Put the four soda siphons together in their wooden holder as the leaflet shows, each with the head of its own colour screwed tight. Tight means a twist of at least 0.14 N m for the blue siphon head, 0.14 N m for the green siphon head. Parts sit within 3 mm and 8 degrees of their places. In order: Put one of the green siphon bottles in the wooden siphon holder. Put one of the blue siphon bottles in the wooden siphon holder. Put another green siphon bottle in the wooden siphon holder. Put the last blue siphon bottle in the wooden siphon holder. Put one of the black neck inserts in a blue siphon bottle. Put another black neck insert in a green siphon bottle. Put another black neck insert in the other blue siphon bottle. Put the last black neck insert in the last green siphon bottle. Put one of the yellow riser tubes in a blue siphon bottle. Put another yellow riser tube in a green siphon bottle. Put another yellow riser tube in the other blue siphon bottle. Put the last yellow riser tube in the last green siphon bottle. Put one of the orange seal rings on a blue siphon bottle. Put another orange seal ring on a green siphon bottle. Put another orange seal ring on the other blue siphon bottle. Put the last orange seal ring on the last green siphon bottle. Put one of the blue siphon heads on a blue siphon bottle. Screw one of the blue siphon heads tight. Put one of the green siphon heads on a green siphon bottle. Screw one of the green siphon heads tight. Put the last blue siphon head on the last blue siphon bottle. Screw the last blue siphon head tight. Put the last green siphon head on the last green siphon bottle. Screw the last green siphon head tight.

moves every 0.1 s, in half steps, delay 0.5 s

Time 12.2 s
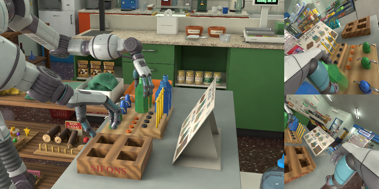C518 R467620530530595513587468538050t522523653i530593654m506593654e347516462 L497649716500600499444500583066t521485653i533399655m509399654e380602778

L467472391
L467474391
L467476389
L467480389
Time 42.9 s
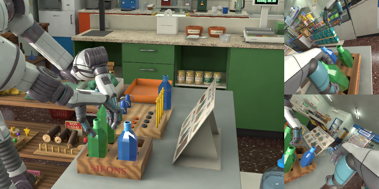C518 R467620529530595513587468538050t522523653i530593654m506593654e347516462 L461642607500600499444501583066t522486653i534400655m510400654e408626728

L500512500
L500504500
hold
L498500499
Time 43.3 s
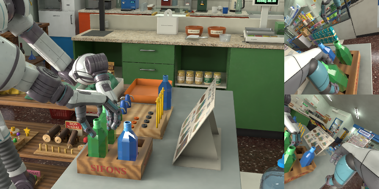C518 R467620529530595513587468538050t522523653i530593654m506593654e347516462 L461649607500600499444500583066t522486653i534400655m510400654e404628729

hold
L498502499t502477497i498513498m499511498
Lt501492500i499504500m500504500
Lt501500500i500499500m500499500
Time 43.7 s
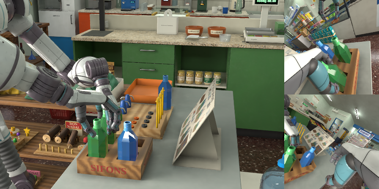C518 R467620529530595513587468538050t522523653i530593654m506593654e347516462 L461653607500600499445500583066t522486653i534400655m510400654e403629730

L500502500t501500500
Lt501500500i501499500m500499500
Lt501500500m500499500
Lt500502500i500497500m500497500
Lt500506500i500493500m500493500
Lt500508500i500490500m500491500
Lt499505500i500494500m500494500
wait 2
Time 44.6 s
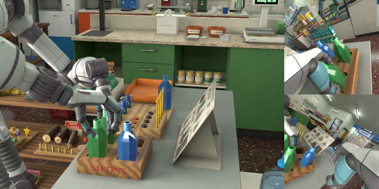C518 R467620529530595513587468538050t522523653i530593654m506593654e347516462 L461654607500600499445500583071t522489653i534398655m509398655e403629729

L500496500t500499500
L500480500
L500458500
L502438504
L507428514
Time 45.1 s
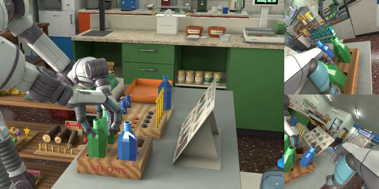C518 R467620529530595513587468538050t522523653i530593654m506593654e347516462 L461654607500600499445500583087t521496653i534389655m509389655e403629729

L522430540
L538436570
L547452590
L549460598
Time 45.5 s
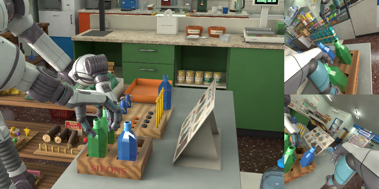C518 R467620529530595513587468538050t522523653i530593654m506593654e347516462 L461648607500600499445501583086t521495653i534389655m509389655e404628729

L551468599
L551468599
L552472597
L551474599
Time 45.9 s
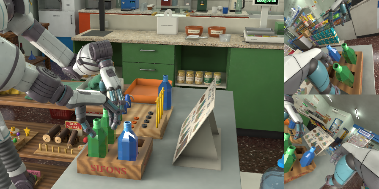C518 R467620529530595513587468538050t522523653i530593654m506593654e347516462 L466634617500600499445501583086t521495653i534389655m509389654e409622734

L552478600
L552478600
L554480601
L552482600
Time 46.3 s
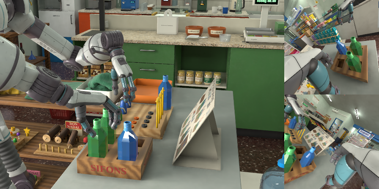C518 R467620529530595513587468538050t522523653i530593654m506593654e347516462 L477627637500600499445501583086t521495653i534389655m509389654e407614748

L551486602
L551488602
L552492600
L554492601
